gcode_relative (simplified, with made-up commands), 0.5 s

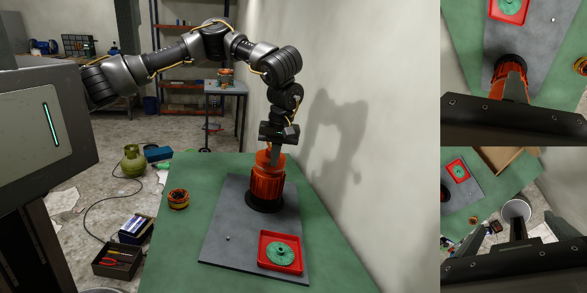R 453 -64 1354, 0 0 -100, 0 -100 0, 110. L 567 426 1013, 0 0 -100, -98 -19 0, 0. Base. Camera 647 -216 1372, -33 83 -45, 92 39 4

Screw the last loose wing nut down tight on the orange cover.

T1 G91 G1 X0.0 Y-0.3 Z0.0
T2 G91 G1 X-9.9 Y22.8 Z11.5 A0.2 B0.0 C0.0 S34.0
